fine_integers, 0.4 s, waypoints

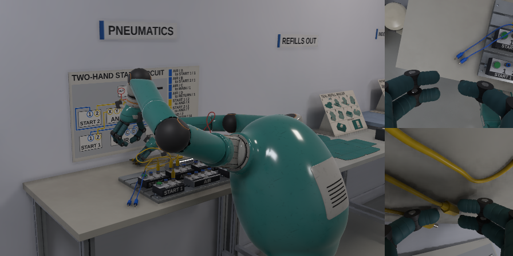R 723 52 857, 39 52 -76, -63 75 18, 21, tips 0 -20 129, 12 18 131, -12 18 131. L 346 421 1101, 28 0 -96, 0 -100 0, 21, tips 0 20 130, 12 -19 131, -12 -18 130. Base. Camera -709 1297 1489, 64 -73 -24, -75 -66 2
72349,5174,85716,-7857,23864,5246,2124,0,-1999,12947,1152,1832,13068,-1152,1838,13102,34632,42113,110135,31081,47,4427,2109,0,1974,12980,1152,-1902,13090,-1151,-1788,13009,0,0,0

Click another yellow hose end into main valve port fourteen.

72332,5191,85651,-7859,23868,5252,881,0,-1362,12948,1152,1211,13063,-1152,1040,13056,34651,42111,110129,31082,47,4422,2122,0,1967,12981,1151,-1878,13078,-1151,-1732,12995,1,0,0
